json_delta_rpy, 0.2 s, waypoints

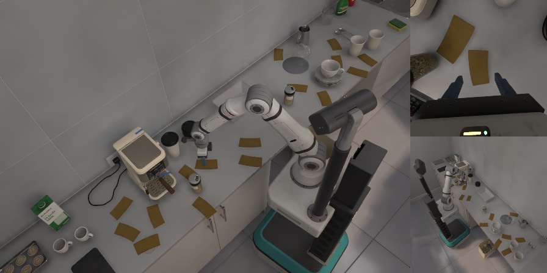R 519 224 74, -1 0 -100, 60 -80 0, 74. Base. Camera -223 855 1534, 45 -40 -80, -76 -65 -11

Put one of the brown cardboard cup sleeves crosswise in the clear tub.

{"arm": {"position": {"x": -0.2, "y": -0.3, "z": -25.1}, "rotation": {"roll": -0.2, "pitch": -0.1, "yaw": -0.3}}}
